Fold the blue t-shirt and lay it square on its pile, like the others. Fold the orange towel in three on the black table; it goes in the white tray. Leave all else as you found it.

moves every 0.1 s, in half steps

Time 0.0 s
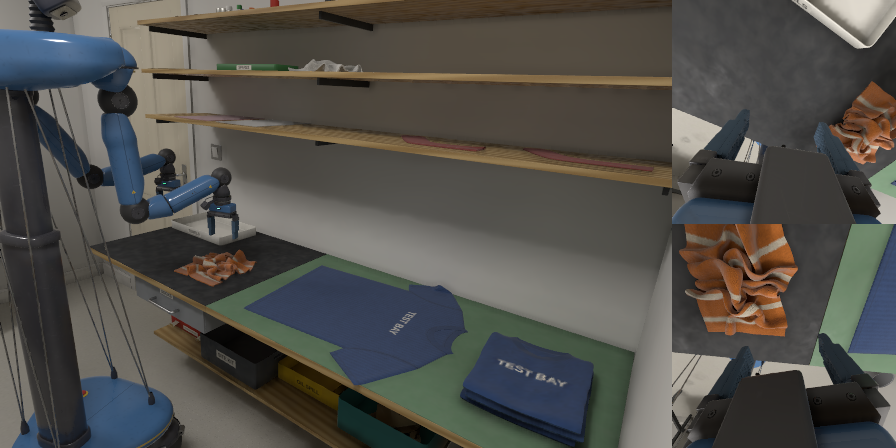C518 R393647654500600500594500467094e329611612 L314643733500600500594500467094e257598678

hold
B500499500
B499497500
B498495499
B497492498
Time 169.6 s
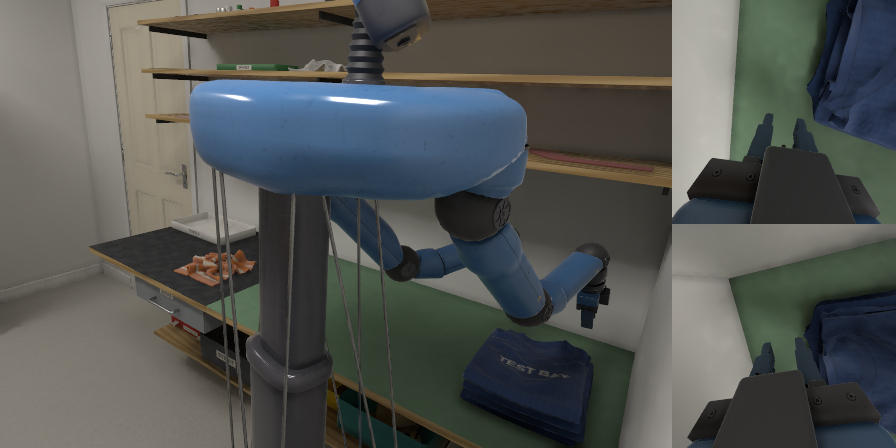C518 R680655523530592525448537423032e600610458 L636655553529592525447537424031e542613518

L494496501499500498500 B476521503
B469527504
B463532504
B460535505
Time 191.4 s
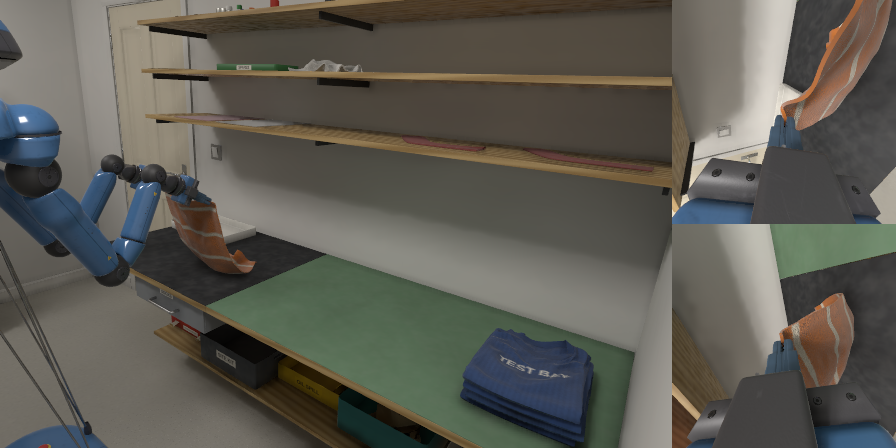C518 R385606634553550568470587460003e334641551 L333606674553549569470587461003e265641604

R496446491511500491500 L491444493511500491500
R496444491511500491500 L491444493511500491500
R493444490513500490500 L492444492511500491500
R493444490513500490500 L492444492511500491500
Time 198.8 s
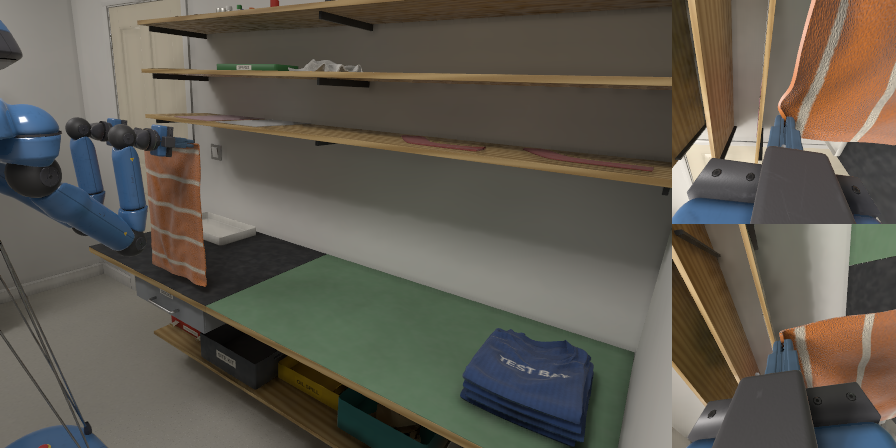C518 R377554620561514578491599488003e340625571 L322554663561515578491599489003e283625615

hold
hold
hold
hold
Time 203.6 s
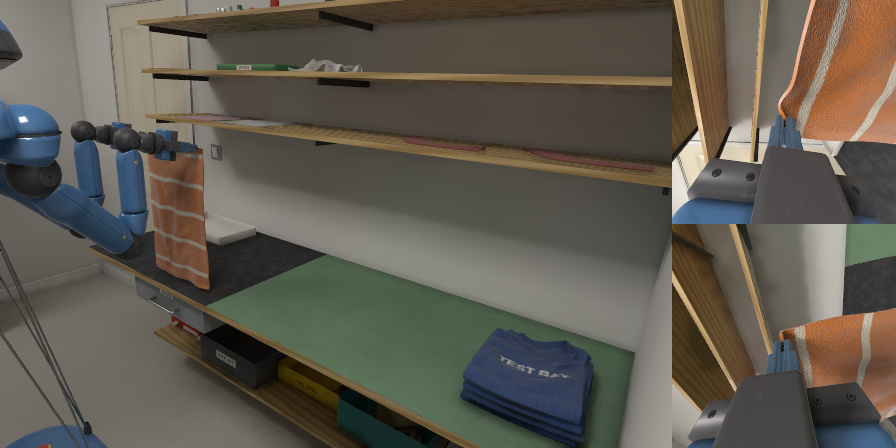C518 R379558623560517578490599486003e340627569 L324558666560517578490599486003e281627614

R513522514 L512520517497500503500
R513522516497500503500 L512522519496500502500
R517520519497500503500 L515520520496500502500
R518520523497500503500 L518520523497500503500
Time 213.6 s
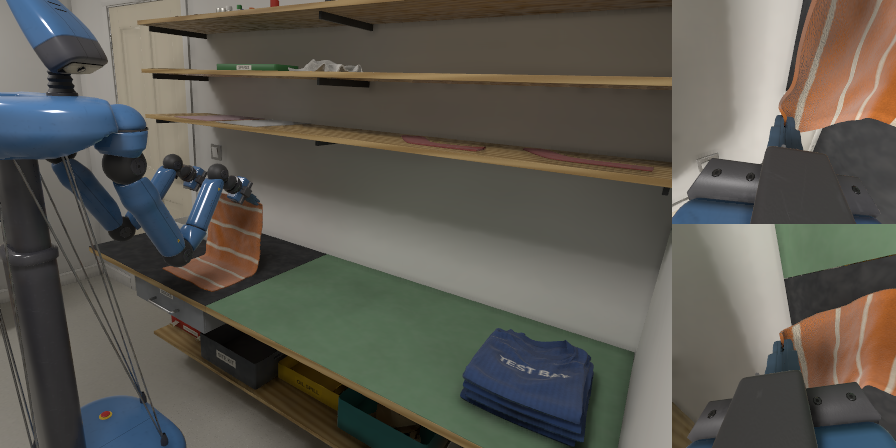C518 R421618679549560563463580452003e369642593 L366618721548560563463580452003e297642649

R482500477 L482500477 B515500500
R482500477 L481500476 B515500500
R484498477 L482498477 B514500500
R484500478 L482500479 B513500500
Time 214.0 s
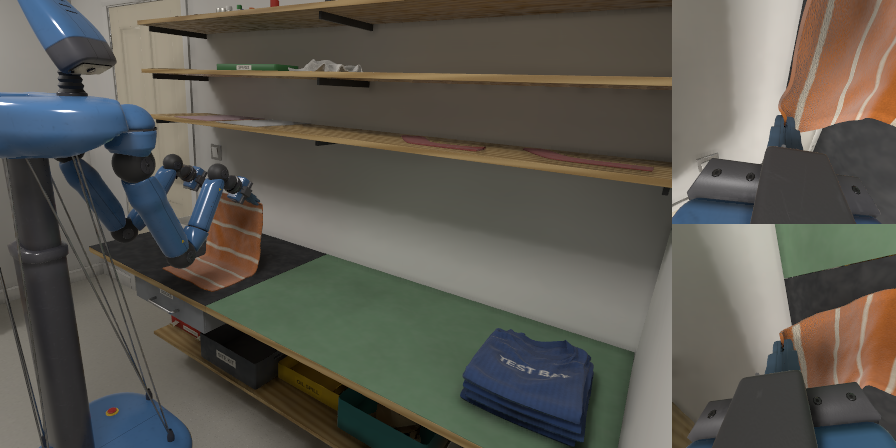C518 R422618679549560563463580452003e371644595 L366618721548560563463580452003e298644651

R482500479 L484500478 B513500500
R482498479 L484498478 B513500500
R485500480 L485500480 B512500500
R488500483 L487500484 B511500500
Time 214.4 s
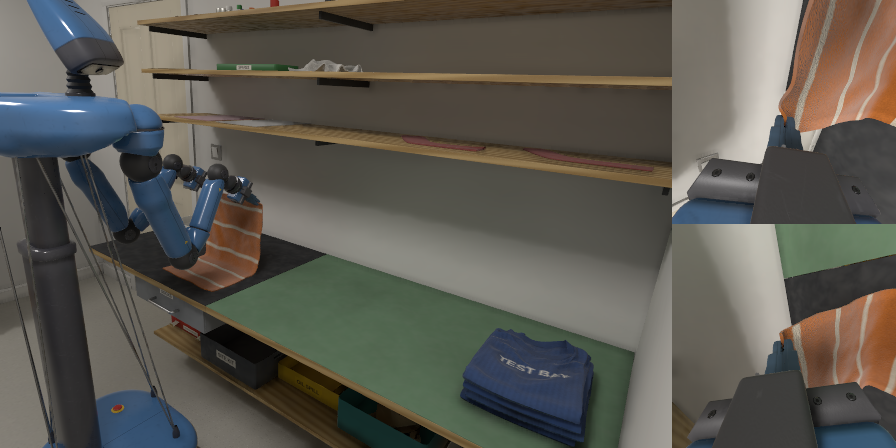C518 R422618679549560563463580452003e372645596 L366618721548560563463580452003e299645652

R487500484 L487500484 B511500500
R486500482 L486500482 B510500500
R488500483 L487498484 B509500500
R490498487 L490498487 B509500500
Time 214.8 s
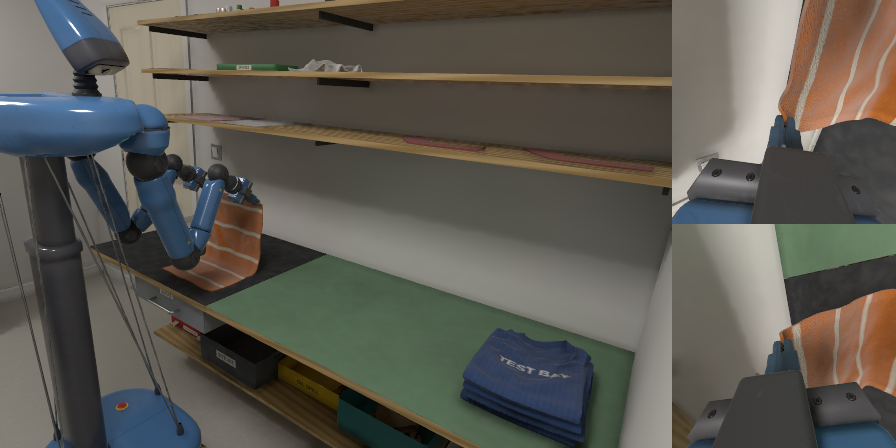C518 R422618679549560563463580452003e373647597 L366618721548560563463580452003e300647654

R490498487 L490500487 B509500500
R491500489 L491500489 B507500500
R492500491 L492500491 B506500500
R492498491 L492498491 B506500500
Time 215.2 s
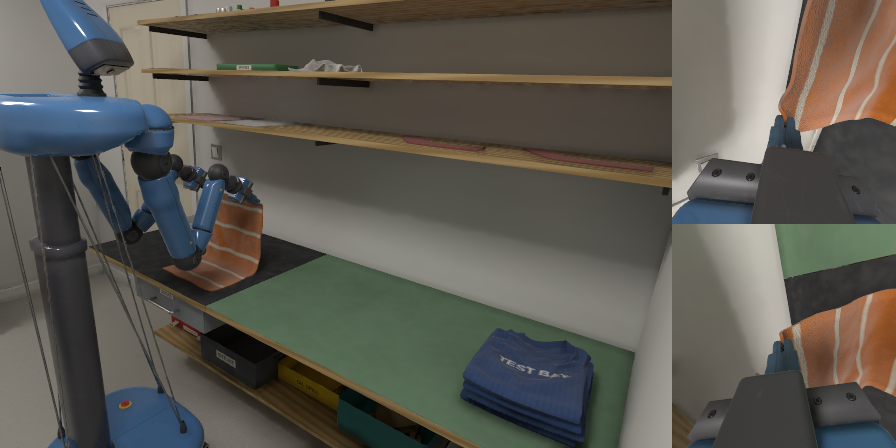C518 R422618679549561563463580452003e374647598 L366618722548561563463580452003e301647655

R492498491 L493498490 B505500500
R495500493 L495500493 B504500500
R498500494 L496500495 B504500500
R498500494 L496500495
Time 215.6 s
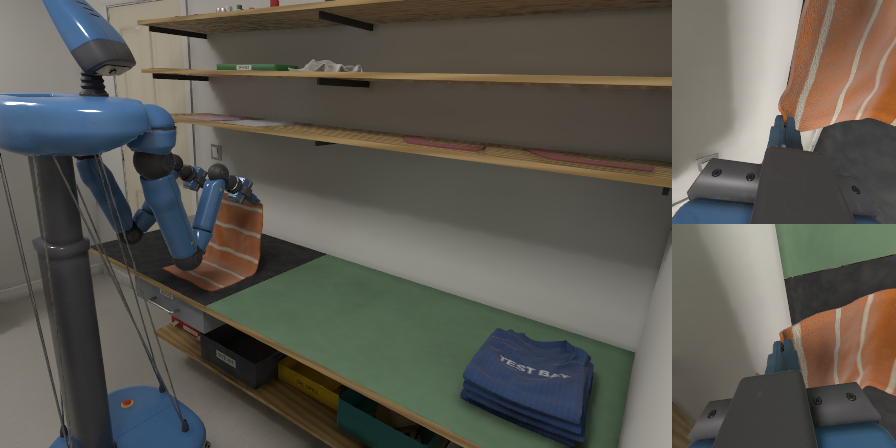C518 R422618679549560563463580452003e375648599 L366618722548560563463580452003e301648656

R497500497 B502500500
R497498497 L498498496
hold
hold
hold
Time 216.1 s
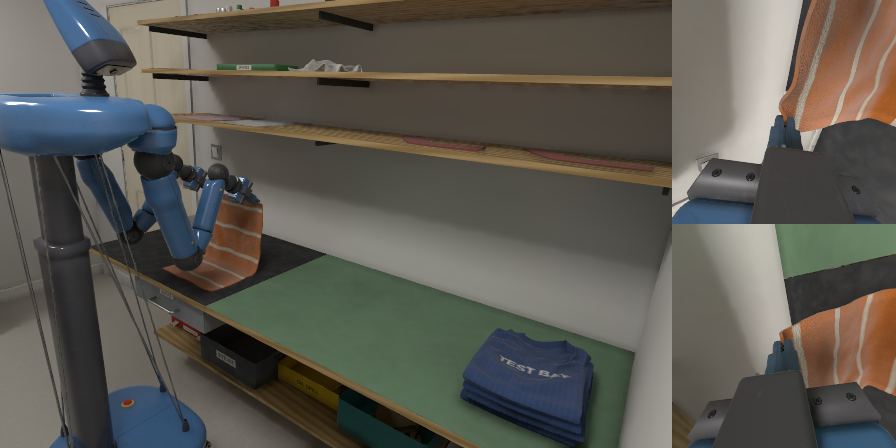C518 R422618679549561563463580452003e375648599 L366618721548560563463580452003e301648656

hold
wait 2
R504506505 L504508505
R508514509498500501500 L507516512498500501500
R512520512496500502500 L511518515496500502500
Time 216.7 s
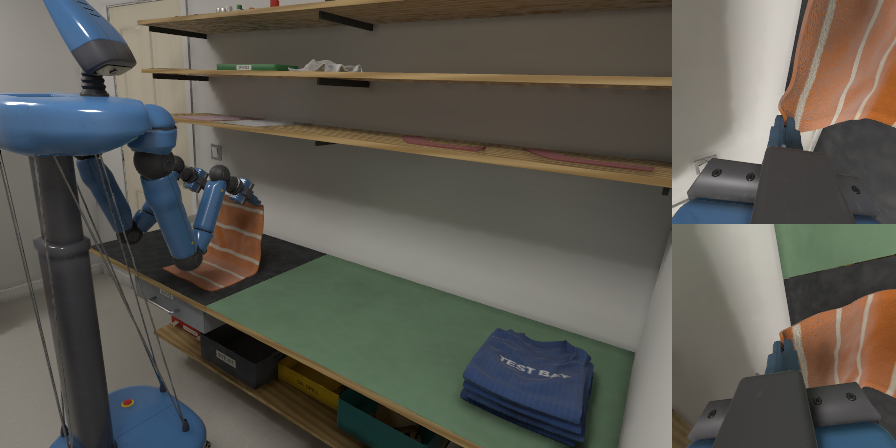C518 R423620680549561563463579452003e375648599 L367620723548561563463579452003e301648656

R515522515497500503500 L513520516497500503500
R516524517497500503500 L514524518497500503500
R517524519 L513526521496500502500
R517526519496500502500 L514526522496500502500
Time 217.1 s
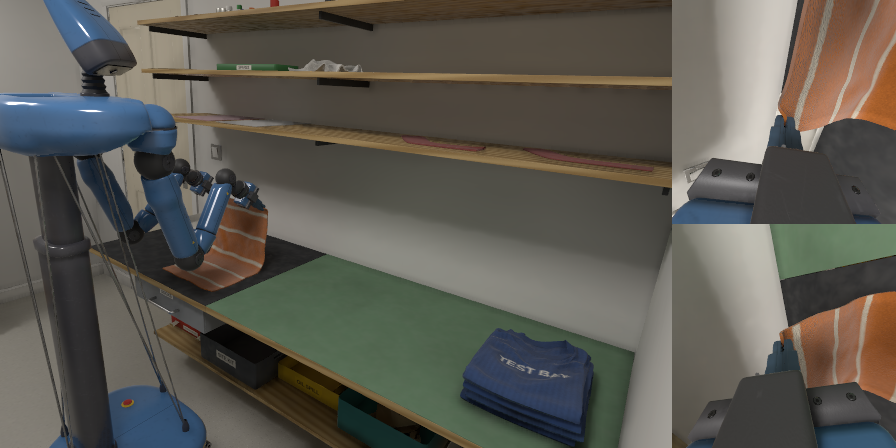C518 R427626684547563561461577450003e376648599 L370626728547564561461577450003e301648657

R517528519497500503500 L516528523497500503500
R518528521497500503500 L516530523497500503500
R520528522496500502500 L516528523496500502500
R520528522496500502500 L518528523496500502500
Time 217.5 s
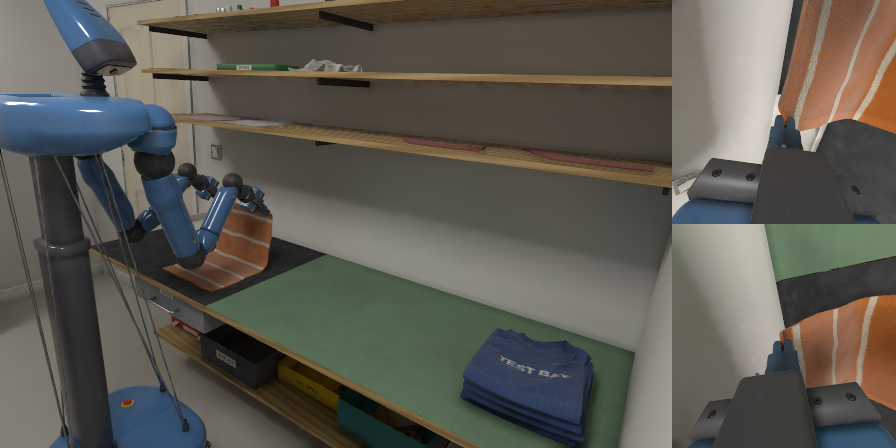C518 R431633689546566559460575448003e378647600 L374633733546566559460575448003e302647659

R518528521497500503500 L518528523497500503500
R518528521497500503500 L516528522497500503500
R518528521496500502500 L516528522496500502500
R518528523496500502500 L516528523496500502500
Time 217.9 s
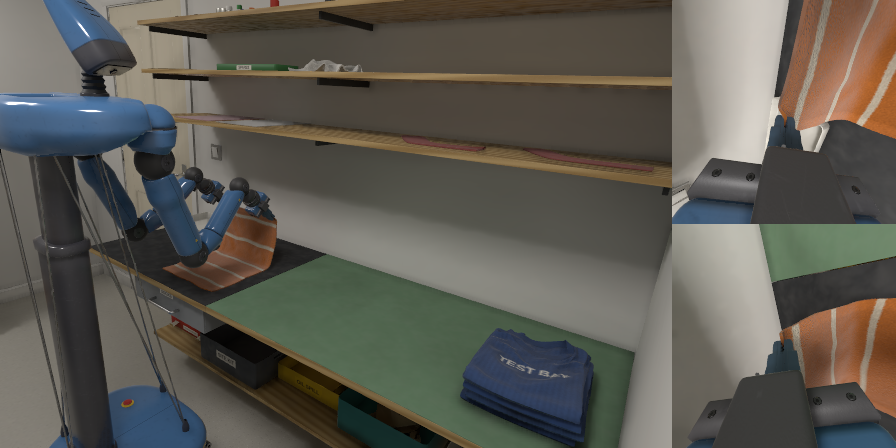C518 R435639694545568558458573446003e379646602 L378639738545569558458573446003e304646661

R518528523495500504500 L516528523495500504500
R518528523495500504500 L518528523495500504500
R518526523496500502500 L518528523497500503500
R518526523496500502500 L518526523497500503500
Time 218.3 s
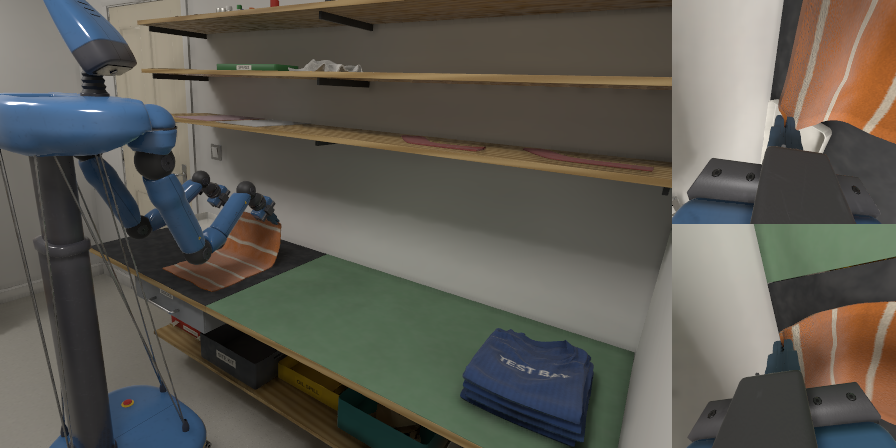C518 R439646700543571555457570444003e381644606 L383646744543571555456570444003e306644664

R518528521497500503500 L516526523496500502500
R518526523497500503500 L516526523496500502500
R518528523495500504500 L516528523497500503500
R518528523 L518528523497500503500
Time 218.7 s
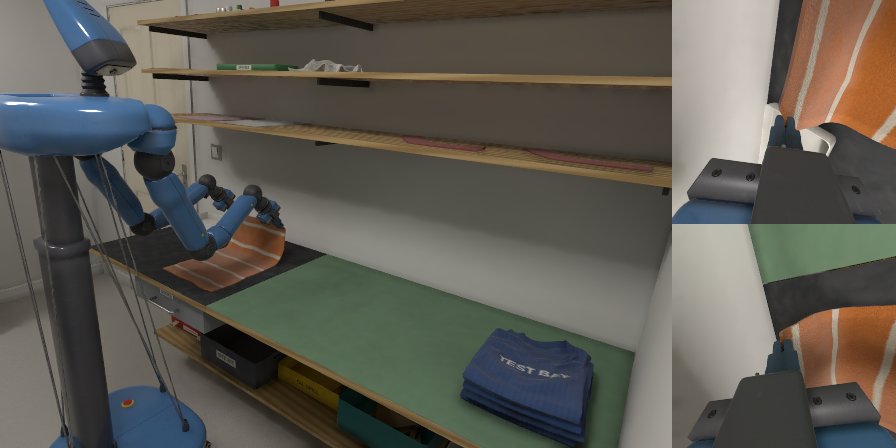C518 R443652705541574553455567442003e384642609 L387652749541574553455568442003e309642667

R518526523496500502500 L518528523495500504500
R516526523494500502500 L518526523
R516526523 L518524523496500502500
R518526521497500503500 L516526522495500504500
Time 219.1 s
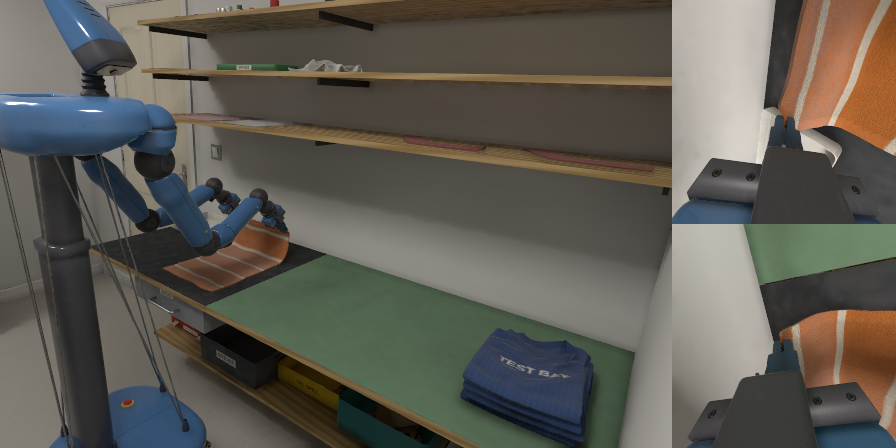C518 R447658711540576551454565440003e387640614 L391658754540576551453565440003e312639671

R518522521497500503500 L516524522
R515520520497500503500 L515520520496500502500
R513520516497500503500 L513518516496500502500
R513518514496500502500 L511516515
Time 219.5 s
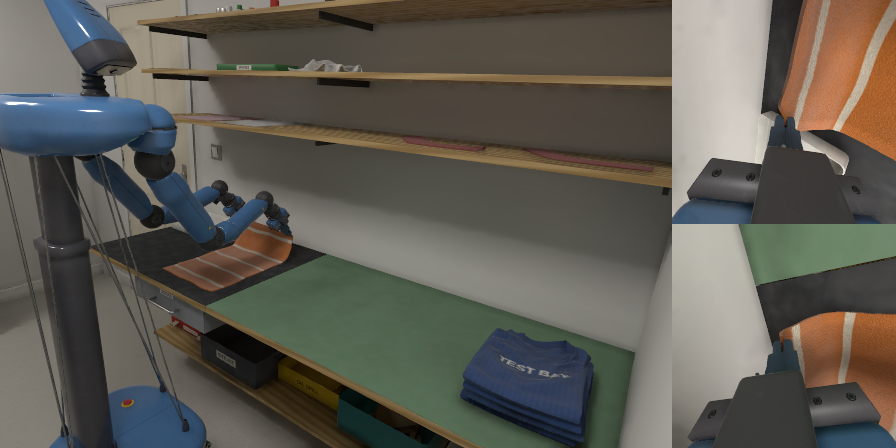C518 R451663715538578549452562438003e390636618 L394663759538578549452562438003e316636675

R510514513 L510514513499500503500
R505506507 L505508507
hold
hold
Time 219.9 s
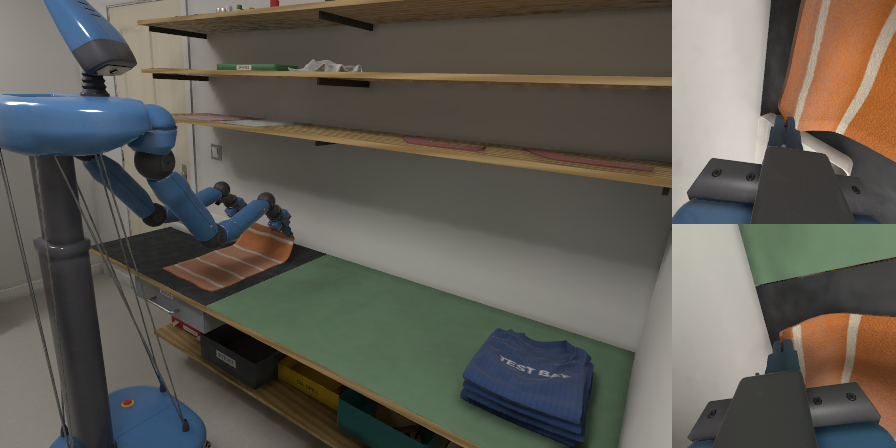C518 R452665716538578549452562438003e391635619 L395665760538579549451562438003e317635676

hold
hold
hold
R495496493 L493496494
R487492486 L487492486
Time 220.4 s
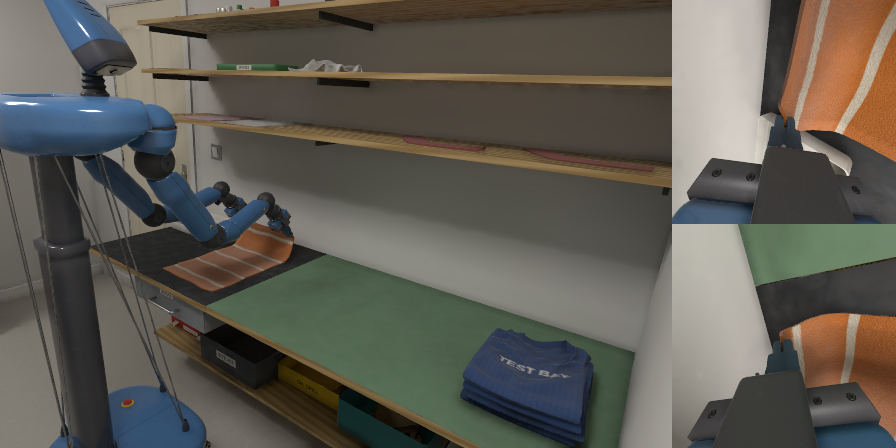C518 R452664716538578549452562438003e390635619 L395665759538579549451562438003e317635676

R483490481 L484490483
R482488479 L483488481
R482490477500502500500 L482490477502500499500
R481492476502502499500 L481492476
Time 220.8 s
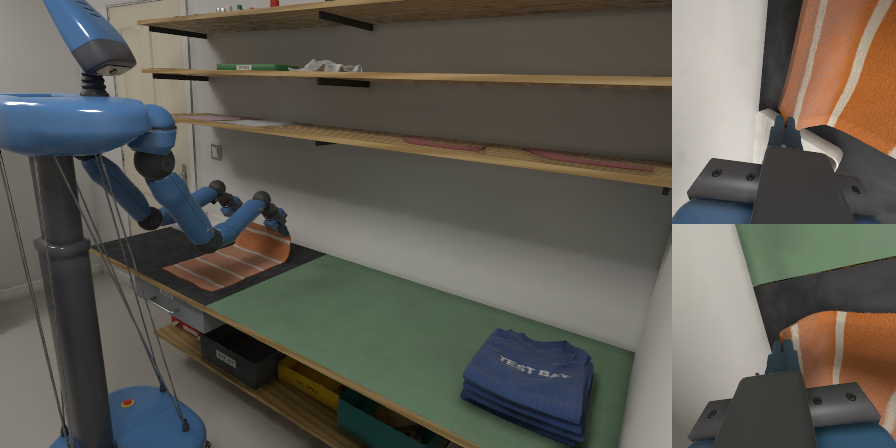C518 R448662711538578549452562438003e388638615 L391662755538578549452562439003e314638672

R480496474 L478496474
R477498473 L475498472499500498500
R477498471502500499500 L475498472501500497500
R476498469 L475498472
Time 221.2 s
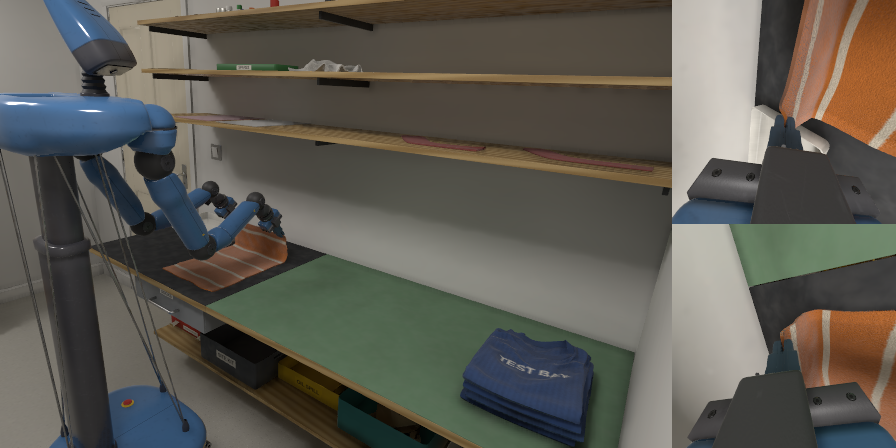C518 R443662705539577550452564439003e384642609 L386662749539577550453564439003e308643667

R474500470 L476498469
R476500469499500498500 L476500469
R479500470 L477502471502500499500
R477504471502500499500 L477504471
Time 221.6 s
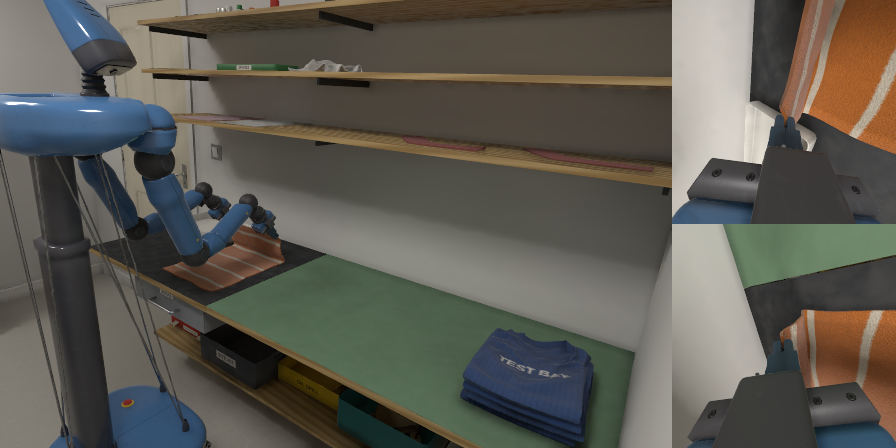C518 R437661698540577551453564439003e380646603 L381662742540577551453564440003e303646661

R477508471 L477506471
R477508471 L477508471502498499500
R477510471 L477510471
R477514471501500497500 L477514471
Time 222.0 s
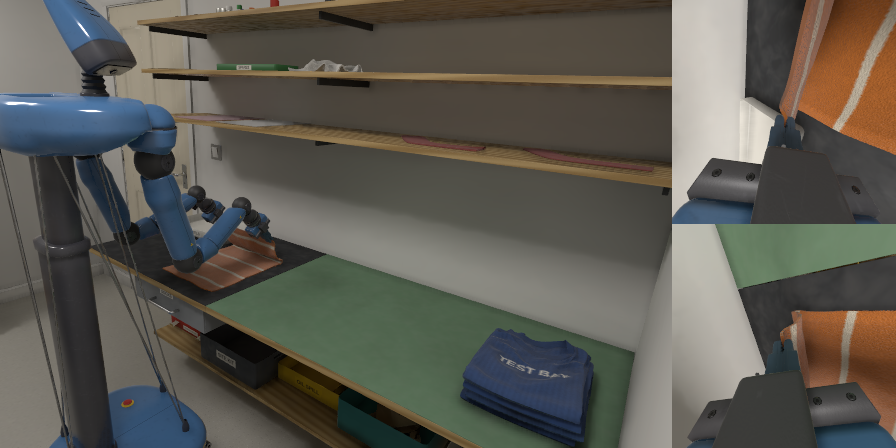C518 R432663692540576551453565440003e375649595 L375664735540576552454565440003e297649655

R479516472 L477516473
R479516472 L478516474502500499500
R480518474 L480516474
R480520474502500499500 L480520474
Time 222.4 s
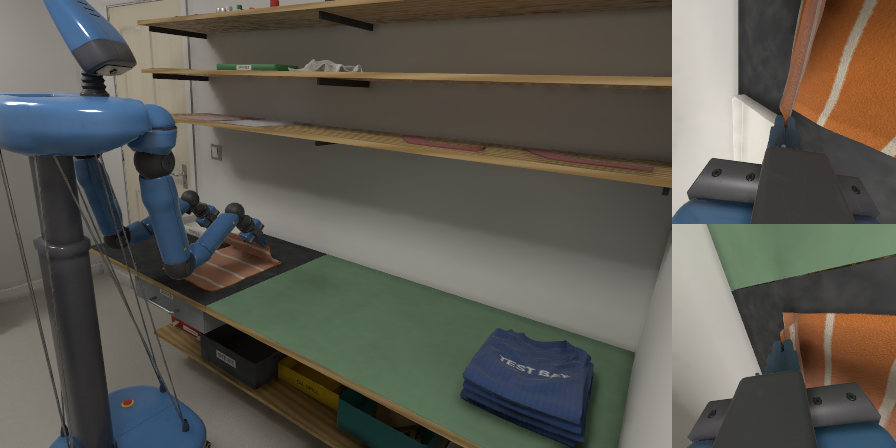C518 R428667686541575552454566441003e371651587 L371667730540575552454566441003e291651649

R480522474 L478522474
R481522476 L479522476
R481522476 L482522477502500499500
R482524477 L482524477
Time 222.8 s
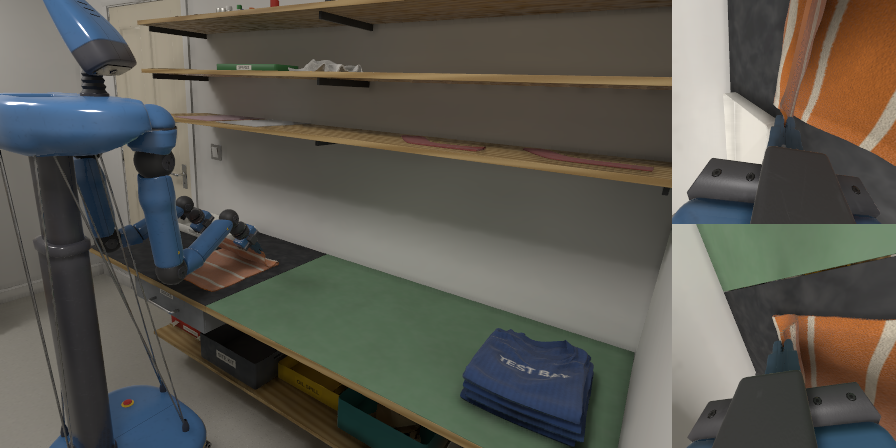C518 R423672680541575553454567441003e367652579 L366672724541575553454567441003e284652643

R482526477 L482526477
R484526477 L484526477
R484526478 L484528478
R485528480 L483528481
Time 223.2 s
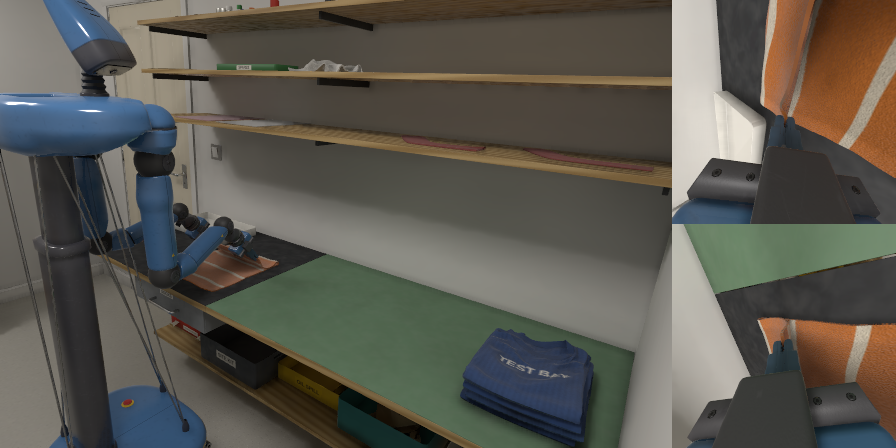C518 R420677675541575553454567441003e364652573 L363677719541574553454567441003e278652638

R486528482500500500500 L484526483
R487526484 L487526484
R489524485 L489524485
R490522487 L490524487
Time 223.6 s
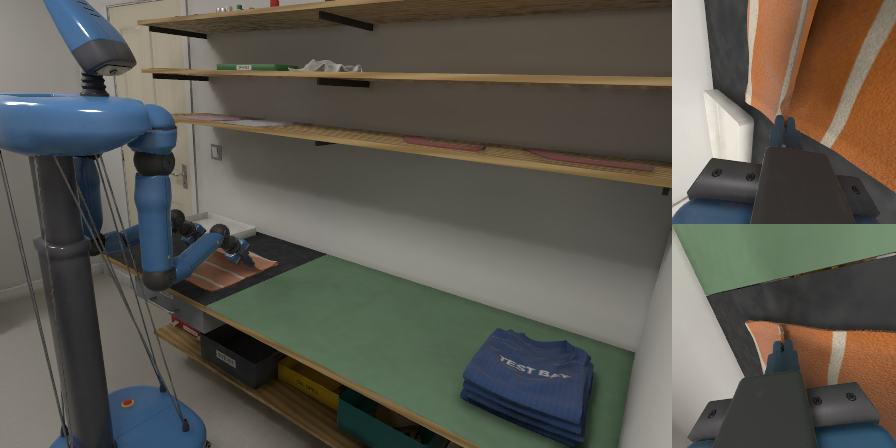C518 R416684671541574553454567441003e362652567 L360684715541574553454567441003e274652635

R491522489 L491522489
R493518490 L492518491
R498510494 L496510495
hold
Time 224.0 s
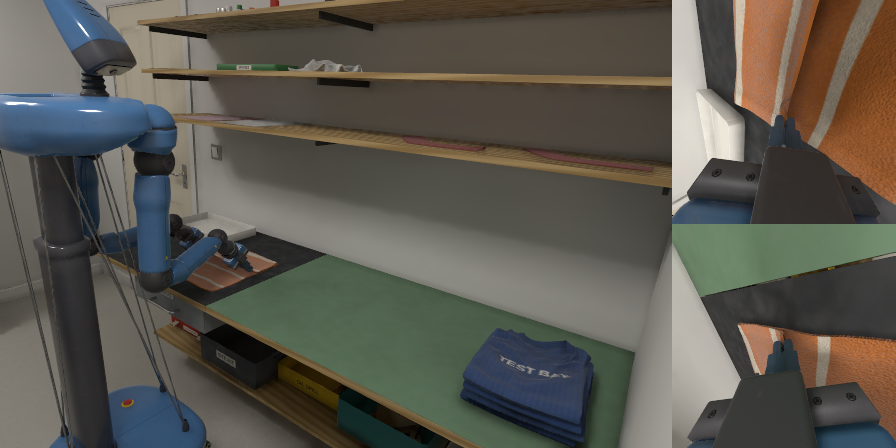C518 R415688669541574553454567441003e361652565 L358688713541574553454567441003e272652633

R500500500
hold
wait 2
R498500501 L498500501
L496502502
